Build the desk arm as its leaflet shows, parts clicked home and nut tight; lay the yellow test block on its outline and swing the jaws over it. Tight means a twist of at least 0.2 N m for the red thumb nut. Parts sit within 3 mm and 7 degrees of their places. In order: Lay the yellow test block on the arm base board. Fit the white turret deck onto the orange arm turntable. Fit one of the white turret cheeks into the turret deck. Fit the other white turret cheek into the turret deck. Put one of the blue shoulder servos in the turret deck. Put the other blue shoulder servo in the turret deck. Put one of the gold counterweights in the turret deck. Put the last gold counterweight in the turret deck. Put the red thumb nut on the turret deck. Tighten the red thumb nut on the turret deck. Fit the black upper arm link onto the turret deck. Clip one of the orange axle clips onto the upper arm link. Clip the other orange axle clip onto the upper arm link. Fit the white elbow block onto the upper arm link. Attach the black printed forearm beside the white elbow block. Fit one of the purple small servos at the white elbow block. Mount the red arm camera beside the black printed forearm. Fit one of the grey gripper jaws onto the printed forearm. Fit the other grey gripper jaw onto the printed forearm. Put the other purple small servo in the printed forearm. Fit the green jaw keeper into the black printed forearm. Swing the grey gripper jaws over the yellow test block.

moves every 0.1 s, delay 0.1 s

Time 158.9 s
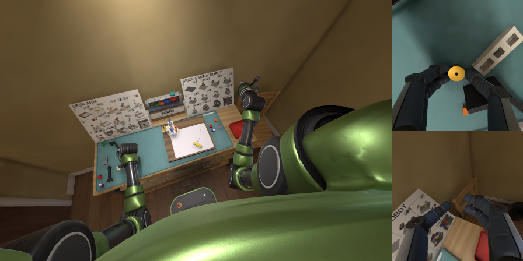C560 R582636405552544573575517436024t500479646i512520647m488520646e551655278 L394717318500600500402500519025t500522646i512479647m488479647e442656234

Lt500488495i500508497m500510496
Lt500486494i500509497m500511496
Lt500486495i500510497m500511497
Lt500486495i500512496m500512496
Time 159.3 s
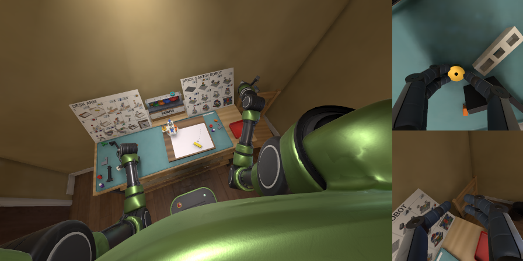C560 R582636405552544573575517436024t500479646i512520647m488520646e551655278 L394717318500600500402500519022t500519645i512479646m488481646e442656234

Li500513496m500513496
Lt500486495
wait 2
R492508496497499502500 L500491499
R483520493494497504500t500499500i500501500 L501481500
R470536489488494508500 L503470503500502500500
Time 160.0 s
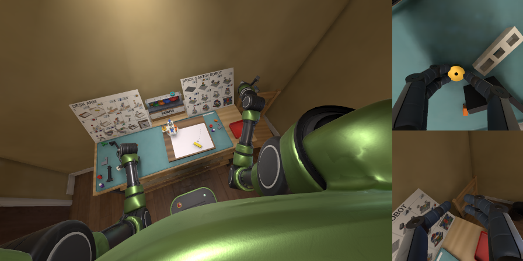C560 R581637404552546572575517436024t500479646i512520647m488520646e551655277 L394716318500600500402500519021t500519645i512479646m488481646e442656234

R459550485481492512500t500497500i500503500m500502501 L507460507500506500500
R451560483475490515500 L514448515499511499500
R447565482470488517500t500497500i500503500m500504500 L522439523499516499500
R446567482467487518500 L533439536498521498500
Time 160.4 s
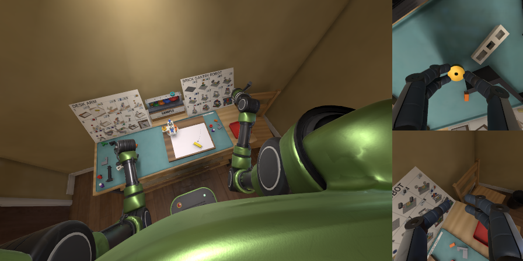C560 R570650401542561567578514439028t500477646i512522647m488521647e550655275 L396706321500600500403500523021t500519645i512479646m488481646e442656235

R445567482464487518500t500497500i500503500m500503500 L543446546499524498500
R445568482463488517500t500497500i500503500m500503500 L552460556498527498500
R445567483463488516500 L557472561499528499500
R445568482465489514500 L560481564499529499500
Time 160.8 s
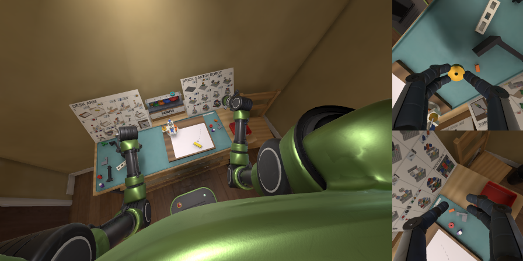C560 R551675395518590540584507446035t500473646i512526647m488525647e550654283 L410688336501600498413502549021t500519645i512479646m488481646e441654248

R446567483467490513500 L562486565500529499500
R453562484473492510500 L562489566500528499500
R463555487479494507500 L561492564500526500500
R477546491 L555496558501522500500
